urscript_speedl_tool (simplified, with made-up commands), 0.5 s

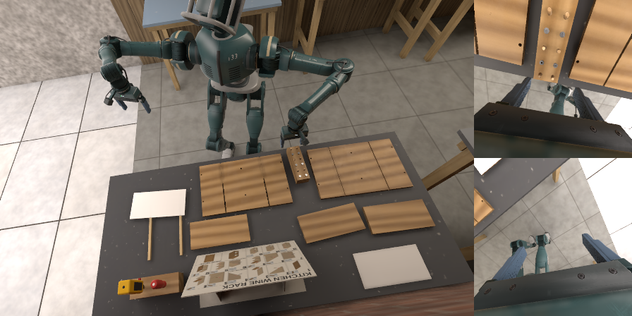R -523 819 725, 1 100 -1, -97 1 22, 110. L 180 1004 619, -1 100 0, -99 -1 -14, 83. Base. Camera 1105, -7 87 48, 100 8 0

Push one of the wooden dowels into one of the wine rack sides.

right: speedl(in_tool([0.000, 0.000, 0.000, 0.00, 0.00, 0.00]), a=5)
right: rq_move(0)
left: speedl(in_tool([0.000, -0.003, 0.016, 0.00, 0.00, 0.00]), a=5)
left: rq_move(156)
set_base([0.000, 0.000, 0.000])
